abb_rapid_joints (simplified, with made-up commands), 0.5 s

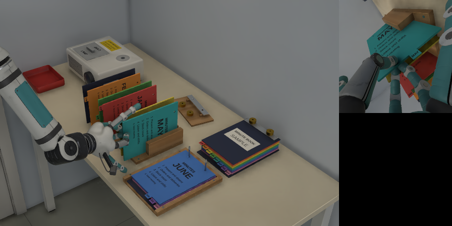R joints 57 66 82 98 62 123, 612 -447 871, 92 18 -34, -19 98 0, 1, tips 0 -7 145, 106 -34 135, 5 8 146, -6 7 147, -106 -34 135. Torso joints 708. Base. Camera -52 -1415 1756, 54 62 -57, 76 -65 1
MoveAbsJ [56.9,66.2,82.2,98.4,61.7,123.4], v10, fine, tool0;
g_MoveTo 1.1;
Set_thumb [0.0,-6.9,145.0];
Set_index [105.8,-34.2,135.0];
Set_middle [5.3,8.1,146.4];
Set_ring [-5.6,7.1,147.4];
Set_little [-105.7,-34.4,135.2];
Set_torso [707.6];
Set_base [0.0,0.0,0.0];

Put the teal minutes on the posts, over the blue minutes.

MoveAbsJ [59.7,57.0,90.8,96.1,63.8,123.6], v150, fine, tool0;
g_MoveTo 20.9;
Set_thumb [0.0,18.5,125.6];
Set_index [93.9,-30.5,143.2];
Set_middle [-10.1,-13.6,126.8];
Set_ring [11.1,-15.0,126.0];
Set_little [-94.3,-30.7,143.3];
Set_base [0.1,0.0,0.0];
